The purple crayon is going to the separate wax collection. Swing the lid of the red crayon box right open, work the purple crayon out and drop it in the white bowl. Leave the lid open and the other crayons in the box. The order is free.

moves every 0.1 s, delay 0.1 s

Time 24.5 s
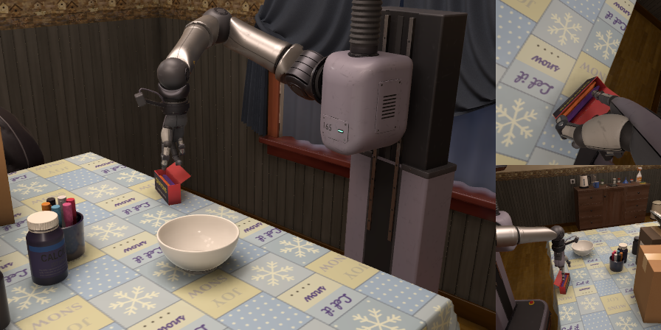C520 R460608550524579443470562573024t538543597i522620582m504539599r492531549e480539626

R498505513497500499500
R497508515497501499500
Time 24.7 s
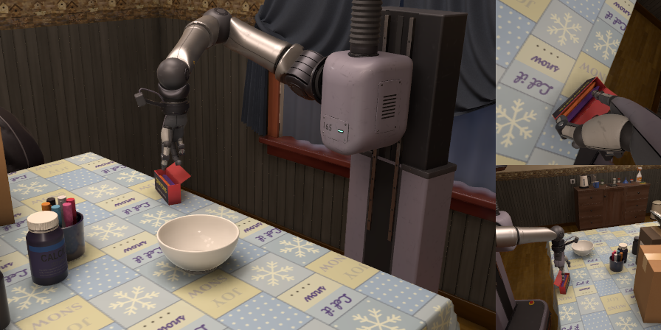C520 R459608550524578443470562573024t538543597i522620582m504539599r492531549e480539626

R498509512
R499508508500501500500
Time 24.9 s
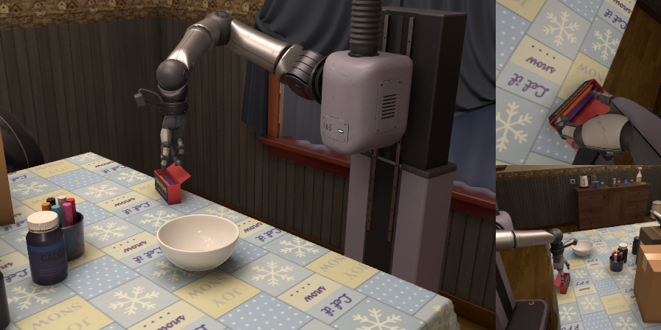C520 R459609553524577441471564571024t538543597i522620582m504539599r492531549e481542630

R500506505
R501504504501501500500
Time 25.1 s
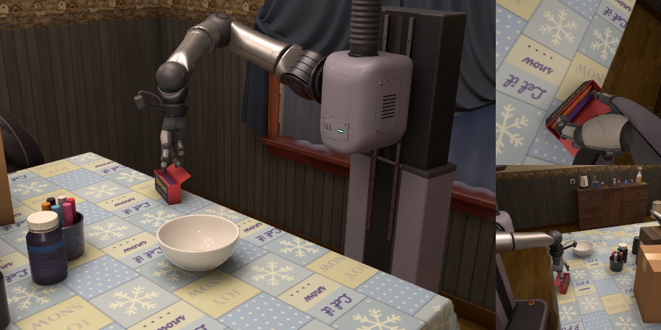C520 R458611554524577441472564571024t538543597i522620582m504539599r492531549e481543631

R502502504500501500500
R502502503
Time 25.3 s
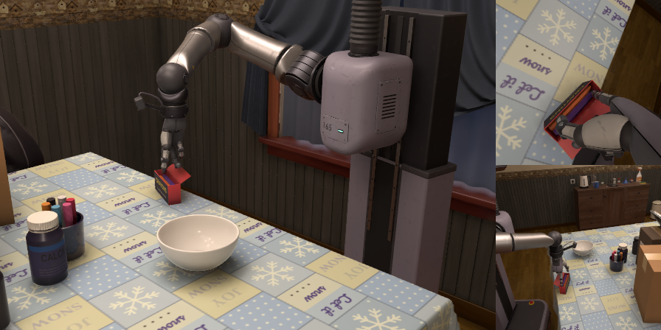C520 R458611555524577441472564572024t538543597i522620582m504539599r492531549e481543632

R501502502
R501503501
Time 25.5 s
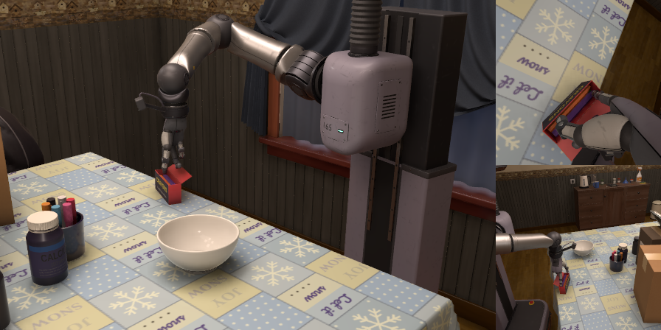C520 R459612556523577441472564572024t538543597i522620582m504539599r492531549e482544632

R501504500
R501505500
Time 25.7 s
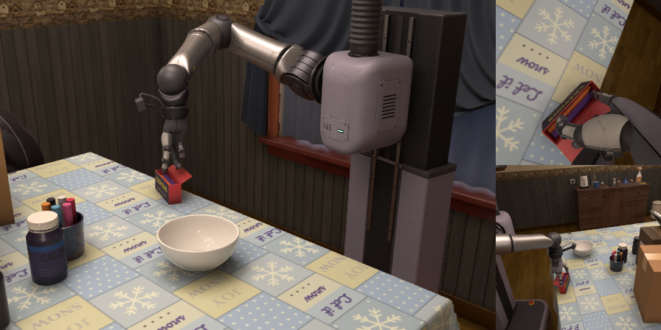C520 R458612556523577440472564572024t538543597i522620582m504539599r492531549e482544633

R501505499i500501499
R501506499
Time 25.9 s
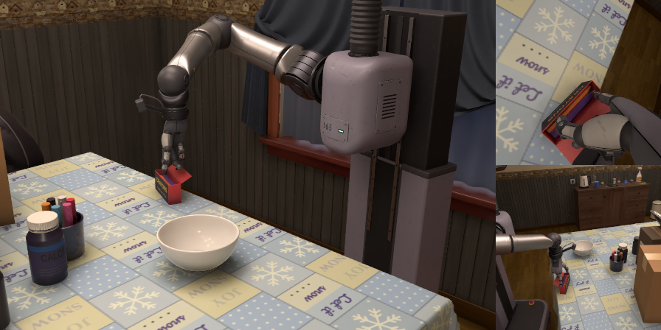C520 R458613556523577441472564572024t538543597i523620582m504539599r492531549e482544633

R500506499
R500505499500502500500
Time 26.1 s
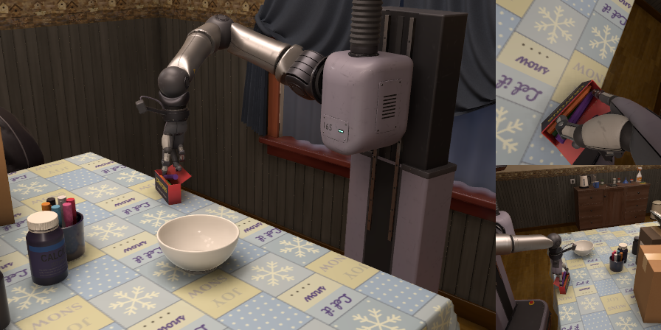C520 R459614556523577441472563572024t538543597i523621581m504539599r492531549e481544632

R500504499500503500500
R499504499499504499500
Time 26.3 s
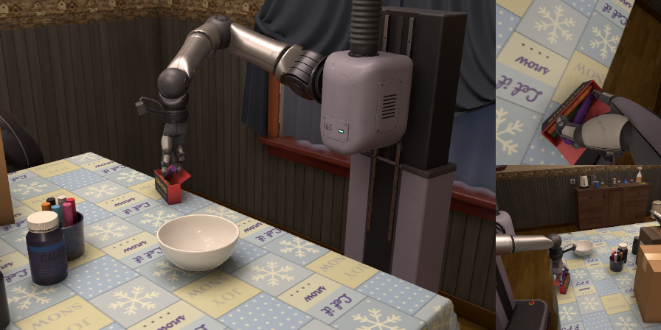C520 R458614556522578441472563572024t538543597i523621581m504539599r492531549e481544632

R499503499499504499500
hold
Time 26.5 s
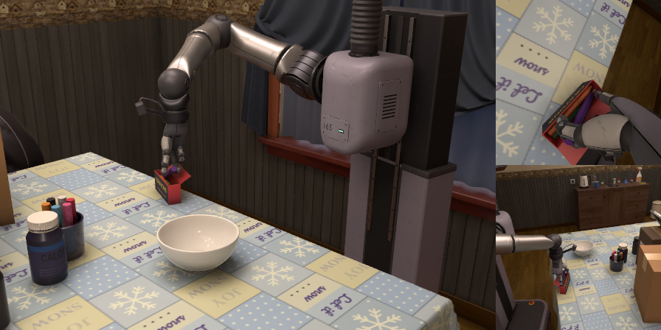C520 R458615556521578441473563573024t538543597i523621581m504539599r492531549e481544631

hold
hold
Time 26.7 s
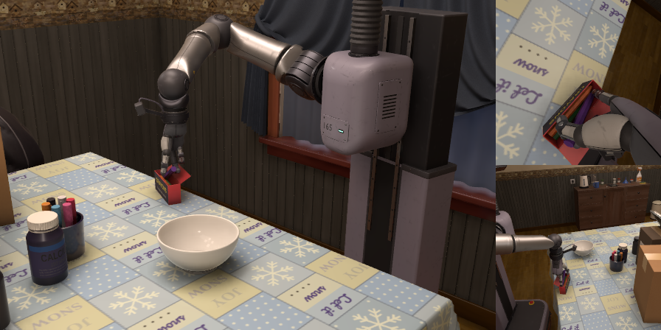C520 R458615556520578441474563574024t538543597i523621581m504539599r492531549e481544631

hold
Ri499500500
hold
Rt490500502m500497497
Rt488500502
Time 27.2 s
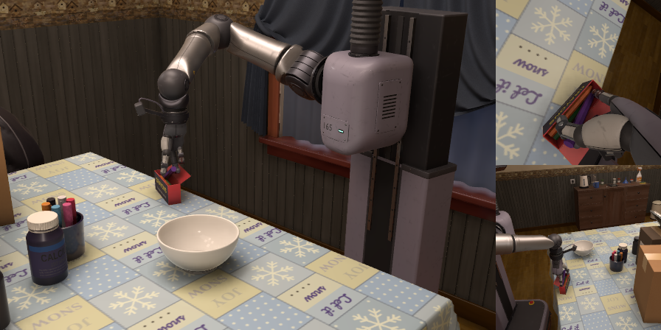C520 R458615556520578441474563574024t537543597i524621581m504539599r492531549e481544631

Rt489500501
Rt490501500
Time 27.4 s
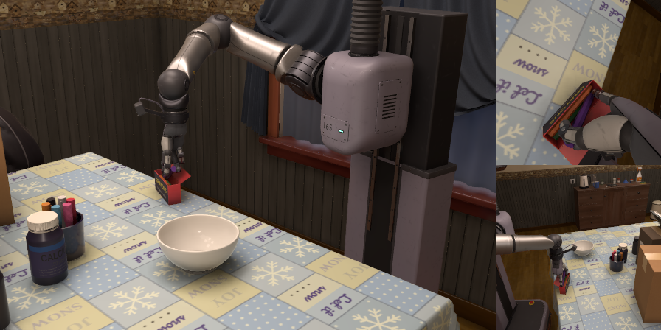C520 R458615556520578441474563574023t528543599i523621581m504536596r492531549e481544631

Rt490497501m500500499
Rt490493502m500499498
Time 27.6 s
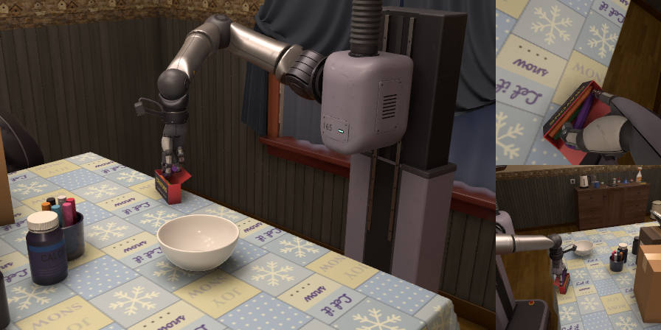C520 R458615556520578441475563574023t525543599i523621581m504536596r492531549e481544631

Rt490491502
Rt490491502m501498497
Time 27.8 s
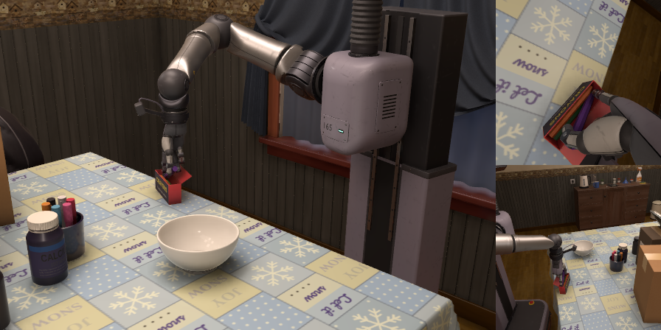C520 R458615556520578441475563574026t524540600i523621581m504537596r492531549e481544631

Rt491493501m500497497
Rt492500500m500497498
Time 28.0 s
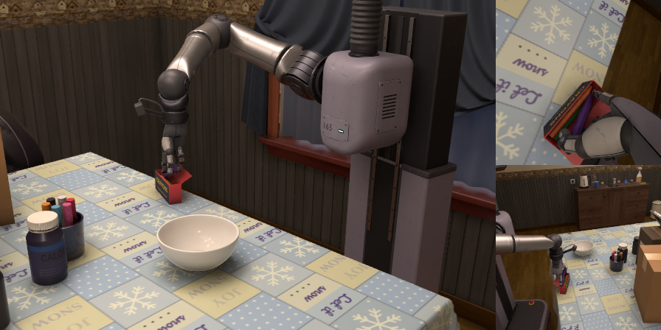C520 R458615556520578441475563574032t523534601i523621581m504536595r492531549e481544631

hold
hold
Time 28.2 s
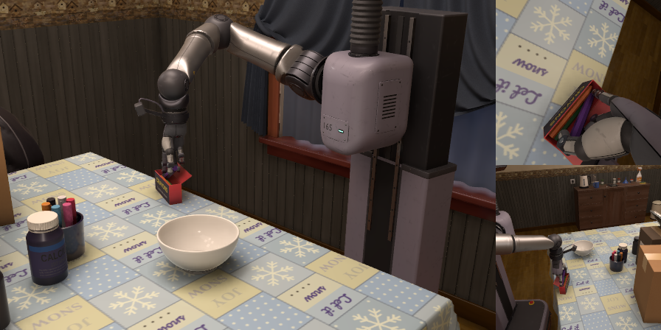C520 R458615556520578441475563574032t524534601i524621581m504536595r492531549e481544631

R500500500496500499500
R500498501494500498500
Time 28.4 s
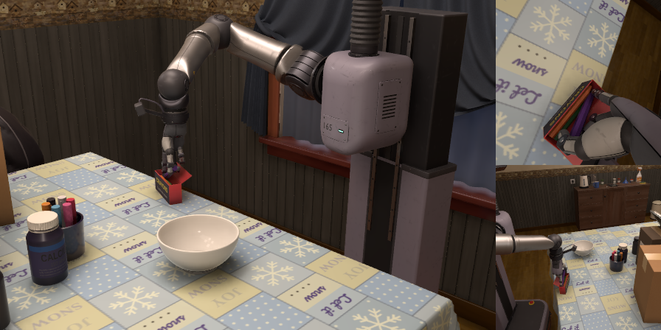C520 R458615556520578441475563574032t524534601i524621581m504536595r492531549e481544631

R499496503491500497500
R499495504489500496500
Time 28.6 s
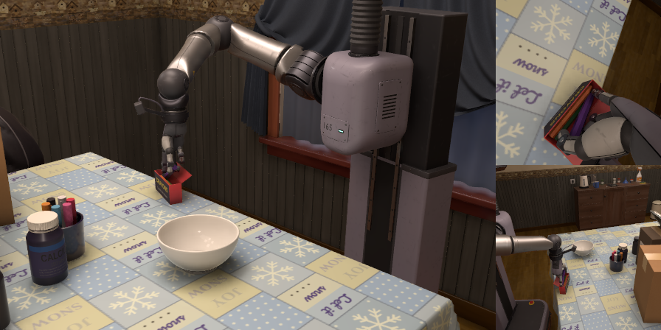C520 R458614556521576438476565572032t524534601i524621581m504536595r492531549e481545632

R499494504487500496500
R499494504487500495500
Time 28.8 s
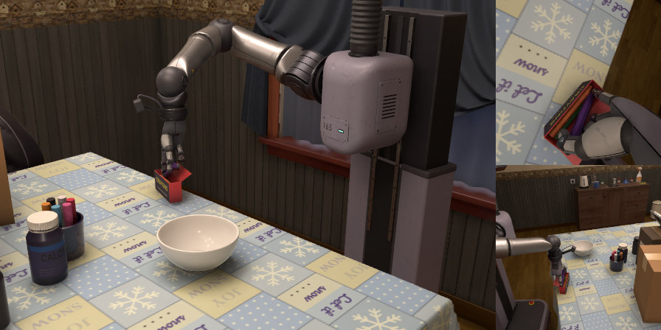C520 R457613557522572434477570568032t524534601i524621581m504536595r492531549e482547635

R499494504486500495500
R498493504486500495500
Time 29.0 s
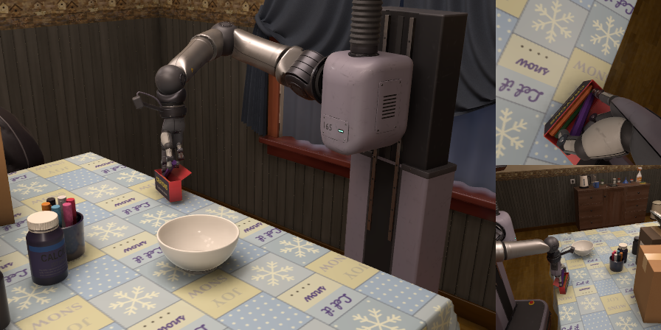C520 R457612558524567430479574563032t524534601i524621581m504536595r492531549e484550639

R498493505486500496500
R498494505487500496500
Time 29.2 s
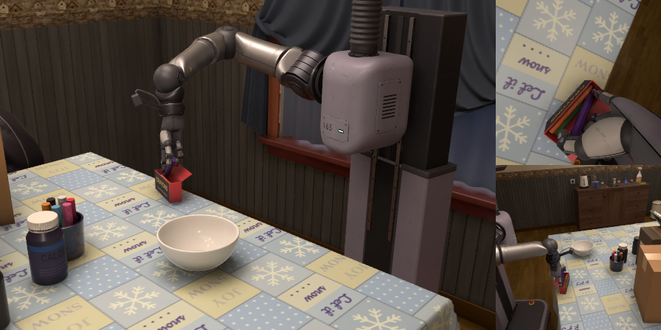C520 R457611558526561425481579558032t524534601i524621581m504536595r492531549e486553642

R499494504488500497500
R499495503490500497500
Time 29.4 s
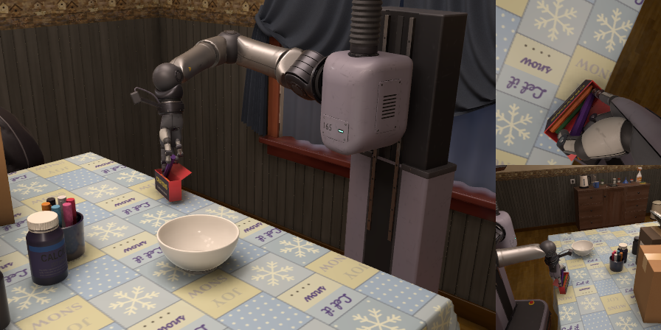C520 R457610559527555421482583552032t524534601i524622580m504536595r492531549e487556645

R500495501494500498500
R500496499498500499500
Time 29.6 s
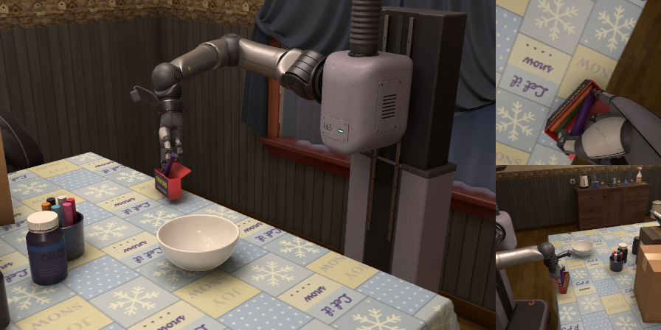C520 R456609560528551418484586548032t524534601i524622580m504536595r492531549e489558647

R501496498501500500500
R501495497503500501500
